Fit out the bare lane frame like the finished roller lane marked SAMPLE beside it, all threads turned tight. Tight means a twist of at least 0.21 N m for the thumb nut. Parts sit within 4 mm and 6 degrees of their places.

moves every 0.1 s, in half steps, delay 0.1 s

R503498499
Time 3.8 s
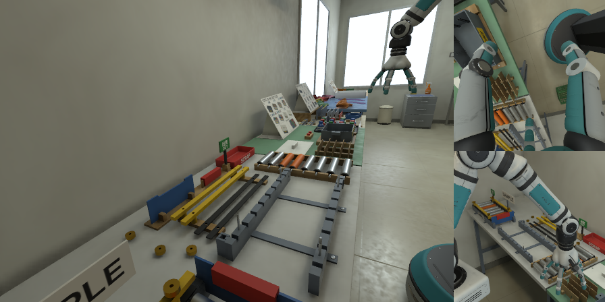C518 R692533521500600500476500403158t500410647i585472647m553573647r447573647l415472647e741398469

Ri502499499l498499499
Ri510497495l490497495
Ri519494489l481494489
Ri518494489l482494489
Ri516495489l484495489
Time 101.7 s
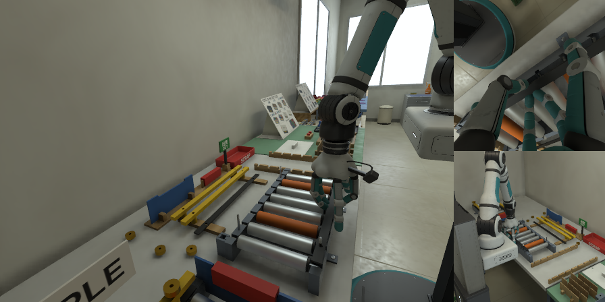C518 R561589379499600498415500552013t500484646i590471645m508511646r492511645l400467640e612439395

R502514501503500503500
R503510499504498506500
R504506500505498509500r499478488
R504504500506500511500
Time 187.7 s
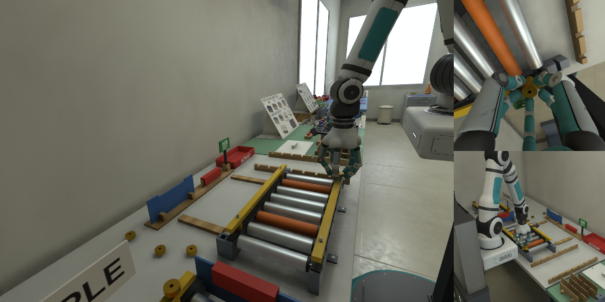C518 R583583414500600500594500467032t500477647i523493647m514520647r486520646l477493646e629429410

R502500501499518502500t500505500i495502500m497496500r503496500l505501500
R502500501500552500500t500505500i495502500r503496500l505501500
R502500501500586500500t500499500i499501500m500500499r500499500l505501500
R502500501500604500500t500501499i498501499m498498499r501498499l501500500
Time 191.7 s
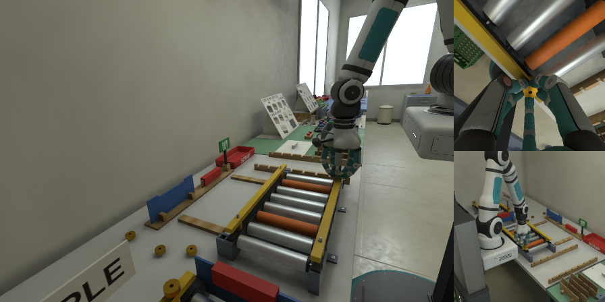C518 R583583413500600500556500583021t500484646i516492646m513515647r489516646l488488644e629429410

Rt500512493i485519487l511510493
Rm481486487l510513493
Rt500506497i491507494m491492494r506489494l505506497
Rt500499500i500499500m500499500r500499500l501499500
Rm501500500r500499500l500499500
Rt500499500i501501500m500501500r499500500l500499499
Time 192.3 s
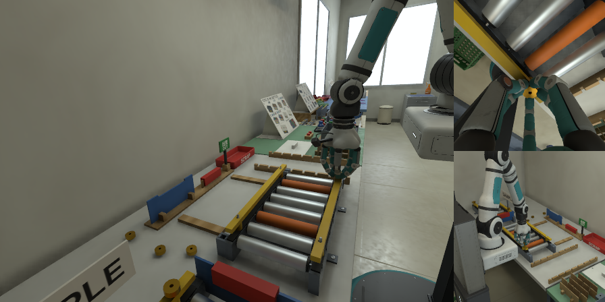C518 R582583413500600500556500583023t500483646i516492646m513516647r488517647l489486644e629429410

R504498502500502500500i501501500l500500499
Rt500500499i501501499m500501499r499501499l500500499
Rt500496499i505500499m502504499r497504499l497499499
Rt500494500i507501499m502505499l494501501
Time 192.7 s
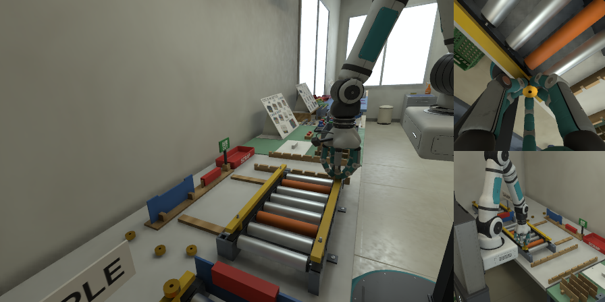C518 R583583414500600500557500582026t500481646i518490647m514517647r487517647l487485644e629429410

Ri508502500m501504500r498503500l492504502
Ri504501501m500501501l492506503
R500488500i501500501l494505502
R496464498t500499500m499500500l496503501
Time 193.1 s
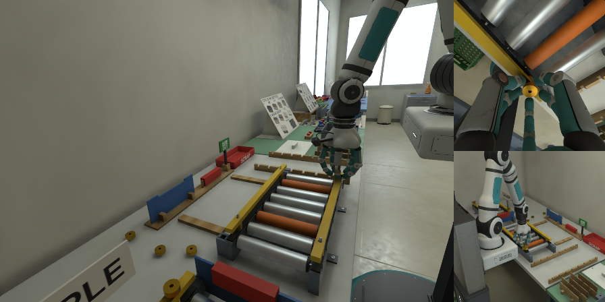C518 R583583414500600500557500582035t500476646i525492646m516521646r485521646l480488646e629429410

R475456492i499500500l498502500
R445464481
R434482477
R445492481
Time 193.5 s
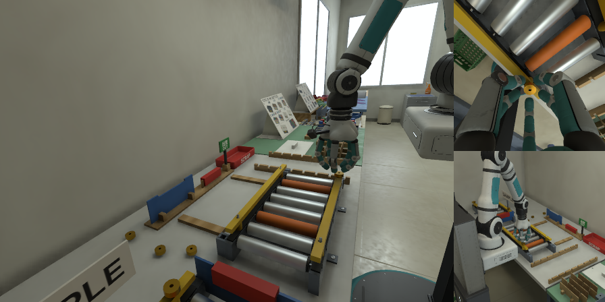C518 R577575412500600500557500582035t500475646i525492647m515521647r485521646l476492646e633428409

R468498489
R488498497
hold
hold
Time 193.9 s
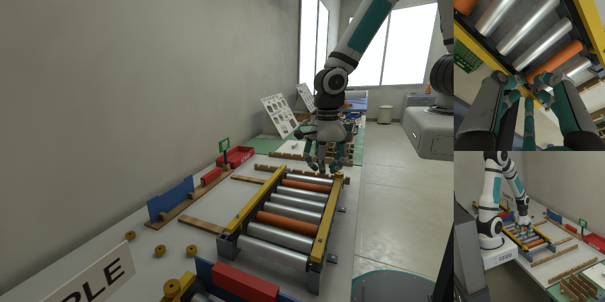C518 R569575409500600500557500582035t500475646i525492647m515521646r485521646l476492646e628430408

hold
B503503500
B511511500
B523522499
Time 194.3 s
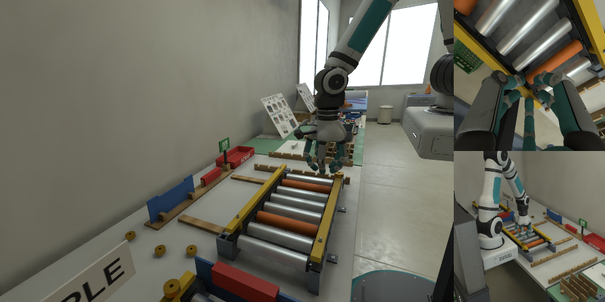C518 R569575409500600500557500582035t500475646i525492647m515521646r485521646l476492646e628430408

B533531499
B539537499
B538537499
B533532499
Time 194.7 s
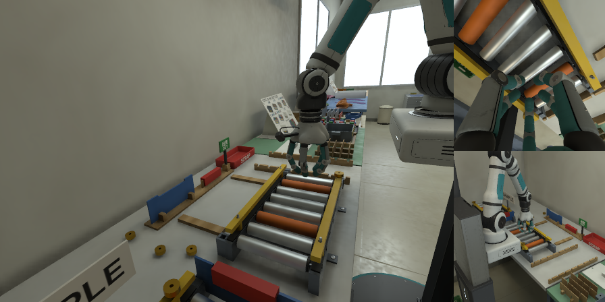C518 R552575405500600500558500582035t500475646i525492647m515521646r485521646l476492646e611430404

B524523499
B513512499
hold
hold
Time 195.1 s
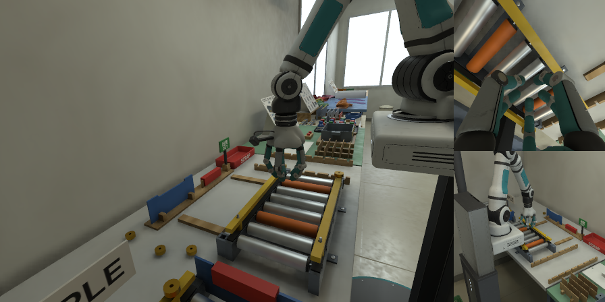C518 R536575402500600500558500582035t500475646i525492647m515521646r485521646l476492646e597429401

hold
hold
hold
hold
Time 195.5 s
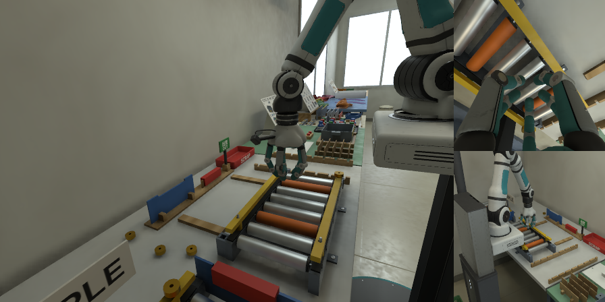C518 R537575402500600500558500582035t500475646i525492647m515521646r485521646l476492646e597430401

hold
R483496493500482500500t500499500i501500500m501501500l499500500
R459496483500462500500t500498500l498500500
R433504474500442500500
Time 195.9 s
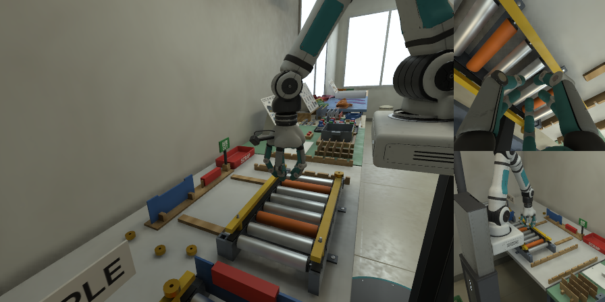C518 R536575401500600500554500584035t500474646i525492647m515521646r485521646l476492646e596430401

R414512466500424500500
R405516462500416500500
R403516462499414502500
R403516462499414502500
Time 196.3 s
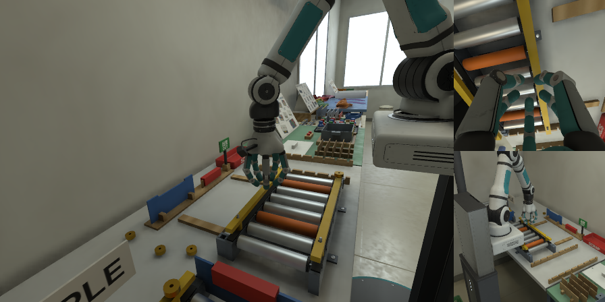C518 R519577394501600501505499600037t500473646i525492647m516522647r485521646l474492646e584436398

R406516460499414502500
R406516460499414502500
R405516462497414501500
R403516462497414501500
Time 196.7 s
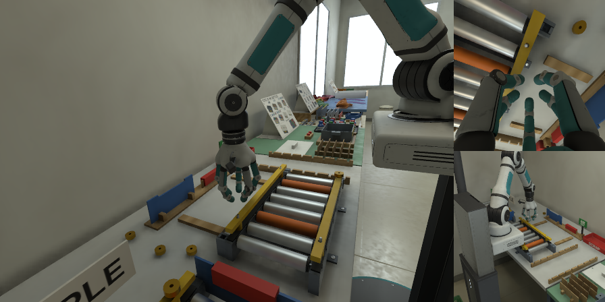C518 R498581386500600501445500584037t500473646i525492647m516522647r485521646l474492646e570446394

R403516462499414502500
R405516462499414502500
R405514462499414502500
R406516460499414502500
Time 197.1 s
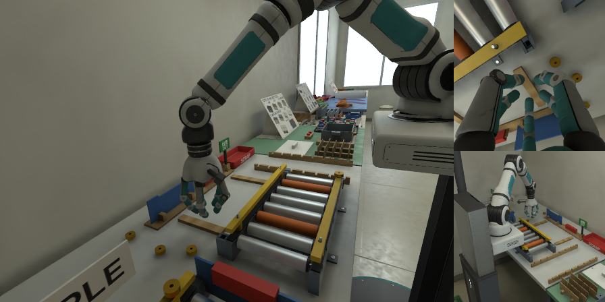C518 R477585378501600500406501535037t500473646i525492647m516522647r485521646l474492646e557460390

R408516461499416502500
R416514467499424502500
R427510472499434502500
R443514476498446504500
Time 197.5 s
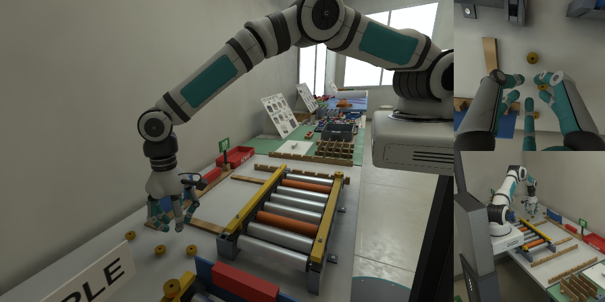C518 R457588370501600500403501475037t500473646i525492647m516522647r485521646l474492646e546480386

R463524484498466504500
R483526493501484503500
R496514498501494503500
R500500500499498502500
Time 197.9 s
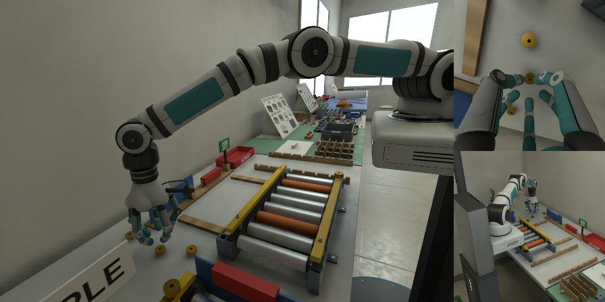C518 R448593366501600500414501450037t500473646i525492647m516522647r485521646l474492646e542496384

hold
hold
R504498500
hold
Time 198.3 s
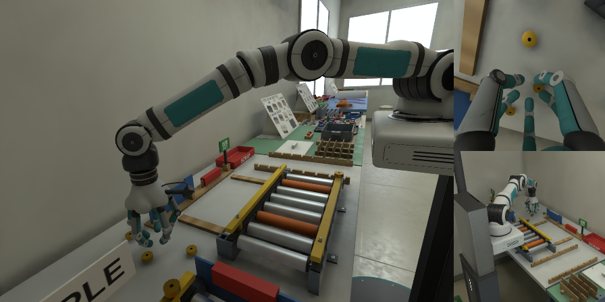C518 R447594366500600500414500449037t500473646i525492647m516522647r485521646l474492646e542496384

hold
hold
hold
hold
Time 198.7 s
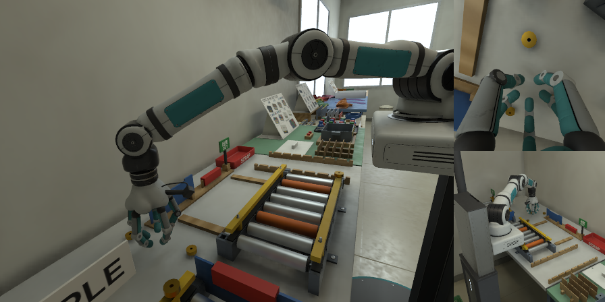C518 R447594366500600500414500449037t500473646i525492647m516522647r485521646l474492646e542496384

B500505500
B500515499
B500526498
B499530497
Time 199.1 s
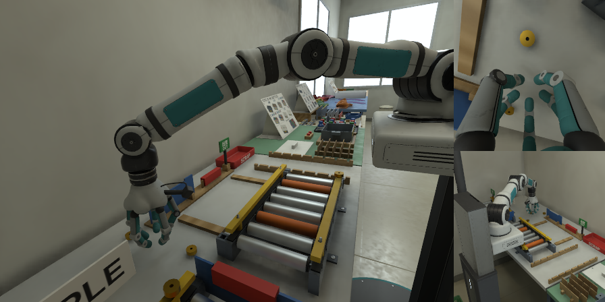C518 R446593364500600500414500449037t500473646i525492647m516522647r485521646l474492646e541496382

B499523498
B500510499
hold
hold
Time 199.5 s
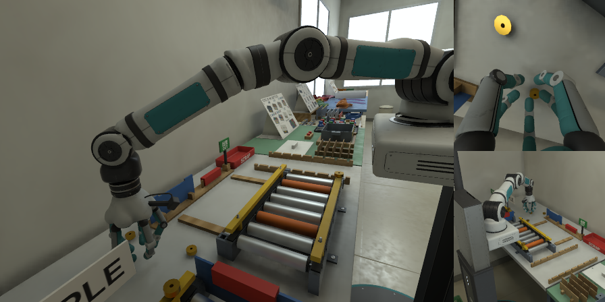C518 R441594356500600500414500449037t500473646i525492647m516522647r485521646l474492646e536496374

hold
hold
hold
hold
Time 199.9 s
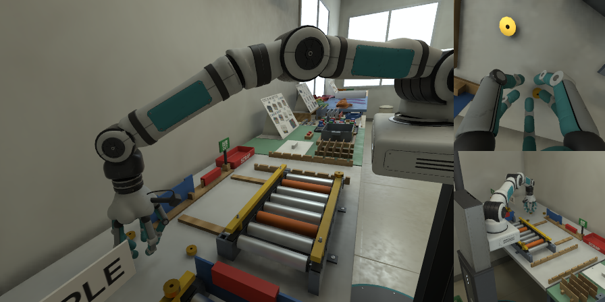C518 R442594357500600500414500449037t500473646i525492647m516522647r485521646l474492646e536496375

hold
R498496499499480502500
R493494495499456502500
R490492494500432504500
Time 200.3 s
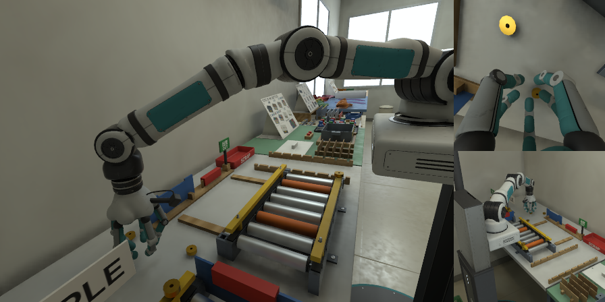C518 R441594357500600500417500445037t500473646i525492647m516522647r485521646l474492646e536496375

R486490492502416505500
R484488491501410507500
R484492491502408505500
R484492491504410506500
